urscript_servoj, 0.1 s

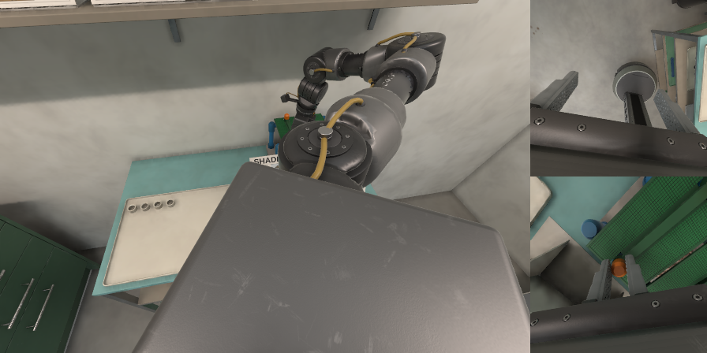R joints 83 114 -102 94 -62 5 71, 188 -728 207, 17 0 -98, 0 -100 0, 21. L joints 125 38 -126 101 -72 24 148, 529 332 391, 0 0 -100, 0 -100 0, 110. Torso joints 929. Base. Head -70 51. Camera 76 -71 759, 22 -59 -78, -94 -34 0
servoj([1.4566, 1.9874, -1.7861, 1.6483, -1.0852, 0.0805, 1.2355]) # right
rq_move(206) # right
servoj([2.1873, 0.6620, -2.1977, 1.7630, -1.2645, 0.4248, 2.5859]) # left
rq_move(0) # left
set_torso([0.929])
set_base([0.000, 0.000, 0.0000])
set_head([-1.2212, 0.8882])

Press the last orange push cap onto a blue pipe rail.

servoj([1.4632, 1.9738, -1.8355, 1.6293, -1.0419, 0.0824, 1.2302]) # right
rq_move(255) # right
servoj([2.1857, 0.6550, -2.1964, 1.7589, -1.2650, 0.4268, 2.5884]) # left
set_base([0.000, 0.000, 0.0003])
set_head([-1.2199, 0.8881])
